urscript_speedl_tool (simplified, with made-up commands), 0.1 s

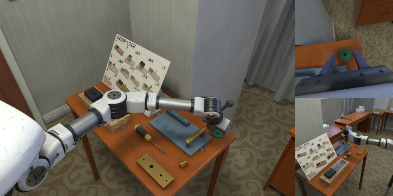R 289 817 726, 32 89 33, 72 0 -69, 57. Base. Camera 865, -2 65 76, 100 4 0

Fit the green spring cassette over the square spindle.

speedl(in_tool([-0.031, 0.000, 0.076, -0.05, 0.03, 0.02]), a=5)
rq_move(122)
set_base([0.000, 0.000, 0.00])
